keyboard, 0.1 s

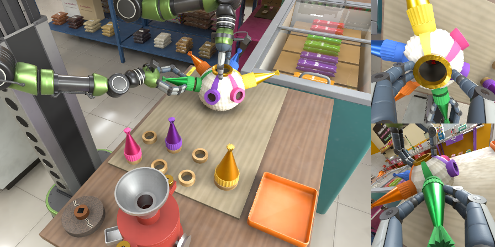R -27 569 822, 96 27 2, -7 31 -95, 34, tips 0 -24 144, 12 27 147, -12 27 147. L 118 522 828, 2 100 1, -25 1 -97, 67, tips 0 41 145, 12 -43 145, -12 -43 146. Base. Camera 688, -2 69 72, 100 3 0

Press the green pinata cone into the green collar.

R> d5 f1 w1 x15 L> x15
